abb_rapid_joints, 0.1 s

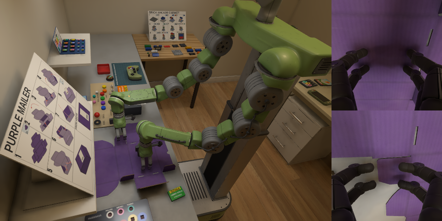R joints -3 20 23 45 155 107 55, 573 -134 796, -2 16 -99, -5 99 16, 40, tips 18 -28 130, 18 28 131, -18 28 131, -18 -28 131. L joints -20 0 25 72 138 120 72, 466 58 798, 1 1 -100, -4 100 1, 72, tips 18 45 148, 18 -43 146, -18 -43 146, -18 43 147. Torso joints 763. Base. Camera 607 676 1767, -25 -69 -68, -96 24 11
T_ROB_R: MoveAbsJ [-2.9,19.6,23.1,45.1,154.7,107.4,55.3], vmax, fine, tool0;
T_ROB_R: g_MoveTo 39.8;
T_ROB_R: Set_thumb [18.2,-28.3,130.5];
T_ROB_R: Set_index [18.4,27.5,130.5];
T_ROB_R: Set_middle [-18.4,28.0,130.7];
T_ROB_R: Set_ring [-18.4,-28.0,130.6];
T_ROB_L: MoveAbsJ [-20.1,-0.1,25.3,72.2,138.3,120.1,71.6], vmax, fine, tool0;
T_ROB_L: g_MoveTo 72.3;
T_ROB_L: Set_thumb [18.5,44.9,148.3];
T_ROB_L: Set_index [18.4,-43.4,145.9];
T_ROB_L: Set_middle [-18.4,-43.4,146.2];
T_ROB_L: Set_ring [-18.4,42.5,147.3];
Set_torso [762.8];
Set_base [0.0,0.0,0.0];

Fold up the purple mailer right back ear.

T_ROB_R: MoveAbsJ [-3.0,20.1,22.3,44.8,155.3,106.1,56.1], vmax, fine, tool0;
T_ROB_R: g_MoveTo 39.9;
T_ROB_R: Set_thumb [18.9,-29.0,131.2];
T_ROB_R: Set_index [18.4,27.8,130.6];
T_ROB_R: Set_middle [-18.4,28.3,130.3];
T_ROB_R: Set_ring [-18.4,-28.4,130.9];
T_ROB_L: MoveAbsJ [-19.6,0.3,23.2,71.3,140.8,116.4,73.5], vmax, fine, tool0;
T_ROB_L: g_MoveTo 61.7;
T_ROB_L: Set_thumb [17.6,35.2,147.4];
T_ROB_L: Set_index [18.4,-42.4,148.8];
T_ROB_L: Set_middle [-18.4,-33.9,146.5];
T_ROB_L: Set_ring [-18.4,40.8,148.9];
Set_torso [761.4];
Set_base [0.1,0.0,0.0];
